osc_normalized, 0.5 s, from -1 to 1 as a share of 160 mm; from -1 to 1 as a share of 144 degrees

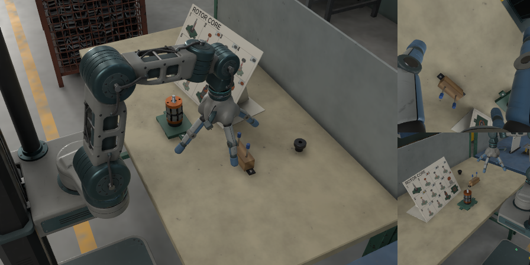R 426 -131 183, 0 0 -100, -2 100 0, 160, tips 0 -93 157, 121 0 141, 0 93 158, -121 0 140. Base. Camera -5 -918 1024, 32 67 -67, 90 -43 0

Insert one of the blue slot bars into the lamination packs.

[0.331, 0.218, -0.021, 0.000, 0.000, -0.128, -0.60, 0.000, 0.135, -0.003, 0.000, 0.000, 0.000, 0.000, -0.128, 0.003, 0.000, 0.000, 0.000, 0.000, 0.000, 0.000]
